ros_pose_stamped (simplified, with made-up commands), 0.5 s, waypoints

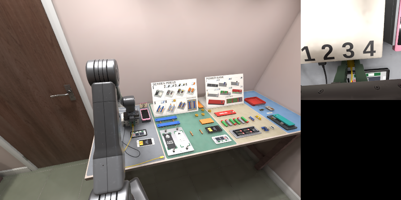R 515 -260 836, -1 0 -100, -34 -94 0, 15. Base. Camera -93 -47 1516, 70 -43 -58, -52 -85 0
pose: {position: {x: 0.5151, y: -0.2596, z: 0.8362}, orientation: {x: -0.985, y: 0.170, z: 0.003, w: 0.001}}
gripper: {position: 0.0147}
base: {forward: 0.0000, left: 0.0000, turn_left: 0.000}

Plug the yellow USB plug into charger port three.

pose: {position: {x: 0.5292, y: -0.2642, z: 0.8370}, orientation: {x: -0.985, y: 0.171, z: 0.000, w: 0.000}}
gripper: {position: 0.0003}
base: {forward: -0.0003, left: 0.0001, turn_left: 0.000}
